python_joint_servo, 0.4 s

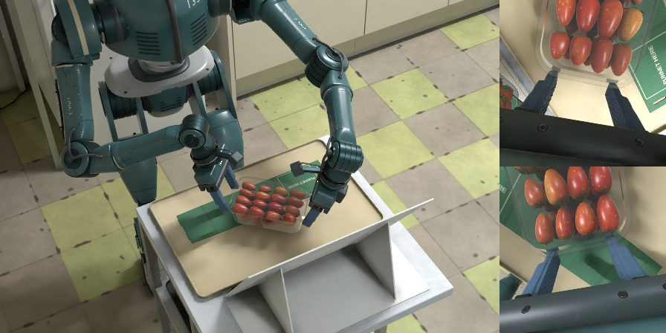R joints 47 15 -54 102 -135 96 11, 456 6 843, 21 27 -94, 79 -62 0, 64. L joints 73 19 -64 44 -96 98 -105, 580 166 848, -22 -27 -94, -79 61 1, 65. Torso joints 349. Base. Camera 1726 -386 2326, -65 23 -72, 37 93 -4
right.servo_j([0.813, 0.260, -0.940, 1.788, -2.351, 1.667, 0.196])
right.gripper.move(0.064)
left.servo_j([1.269, 0.329, -1.116, 0.768, -1.684, 1.707, -1.832])
left.gripper.move(0.065)
torso.move(0.349)
base.move(0.000, 0.000, 0.000)

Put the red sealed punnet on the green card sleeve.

right.servo_j([0.925, 0.118, -1.198, 1.811, -2.427, 1.682, 0.748])
left.servo_j([1.278, 0.361, -1.148, 0.780, -1.677, 1.788, -2.108])
left.gripper.move(0.064)
